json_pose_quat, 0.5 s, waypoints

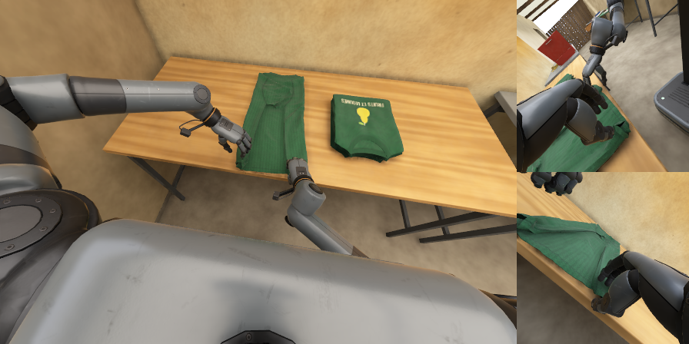R 449 -67 29, 29 4 -96, 95 11 30, 35, tips 17 21 123, 26 72 125, 6 73 125, -15 73 121. L 464 148 112, -1 -8 -100, 14 99 -9, 35, tips 16 -21 123, 26 -73 125, 6 -73 124, -15 -73 121. Base. Head 9 62. Camera 113 10 641, 46 7 -88, 16 -99 0
{"right": {"position": [0.449, -0.067, 0.029], "rotation": [0.096, 0.657, 0.738, 0.115], "gripper": 0.035, "thumb": [0.017, 0.021, 0.123], "index": [0.026, 0.072, 0.125], "middle": [0.006, 0.073, 0.125], "ring": [-0.015, 0.073, 0.121]}, "left": {"position": [0.464, 0.148, 0.112], "rotation": [0.004, -0.072, -0.997, 0.043], "gripper": 0.035, "thumb": [0.016, -0.021, 0.123], "index": [0.026, -0.073, 0.125], "middle": [0.006, -0.073, 0.124], "ring": [-0.015, -0.073, 0.121]}, "base": [0.000, 0.000, 0.000], "head": [0.156, 1.083]}

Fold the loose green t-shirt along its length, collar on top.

{"right": {"position": [0.455, -0.068, 0.025], "rotation": [0.079, 0.660, 0.741, 0.095], "thumb": [0.017, 0.020, 0.124]}, "left": {"position": [0.465, 0.148, 0.112], "thumb": [0.017, -0.021, 0.123], "index": [0.026, -0.074, 0.124]}, "base": [0.000, 0.000, 0.001]}
